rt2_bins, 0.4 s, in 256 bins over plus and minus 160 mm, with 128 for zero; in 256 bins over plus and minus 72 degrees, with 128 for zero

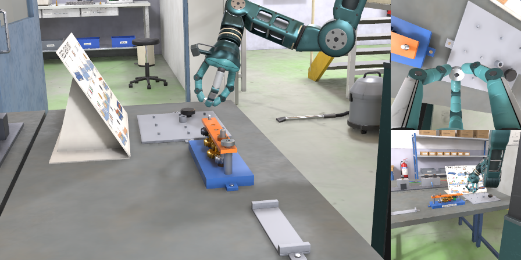R 438 -202 108, 29 -17 -94, -42 -90 4, 21, tips 0 -17 152, 18 10 152, -17 10 152. Camera 1050 1047 429, -40 -87 -28, -91 42 -2

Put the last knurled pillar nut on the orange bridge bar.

0 154 184 140 141 149 142 244 128 128 128 128 128 128 128 128 128
